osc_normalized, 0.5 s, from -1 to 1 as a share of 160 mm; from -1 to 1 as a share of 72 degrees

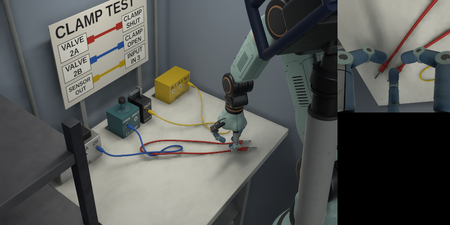R 343 -128 49, 0 0 -100, 82 -57 0, 26, tips 0 -21 133, 18 11 132, -18 11 133. Base. Camera -191 727 954, 55 -57 -62, -72 -70 0

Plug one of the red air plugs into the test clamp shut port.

[-0.045, -0.030, -0.068, 0.000, 0.006, -0.019, 0.63, 0.000, 0.000, 0.000, 0.000, 0.000, 0.000, 0.000, 0.000, 0.000, 0.000, 0.000, 0.000]
